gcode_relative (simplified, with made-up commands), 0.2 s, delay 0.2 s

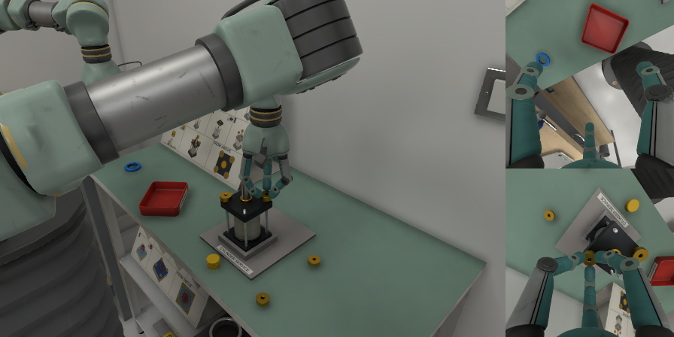R 538 -130 147, 0 0 -100, -15 99 0, 17, tips 0 -16 147, 15 8 147, -14 9 147. L 411 254 223, 0 0 -100, 0 -100 0, 142, tips 0 82 147, 71 -41 147, -71 -41 147. Base. Camera 81 -571 566, 60 63 -50, 71 -70 -3

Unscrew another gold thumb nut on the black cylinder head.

T1 G91 G1 X-0.2 Y-0.3 Z0.1 A0.0 B-0.1 C22.1 S17.2
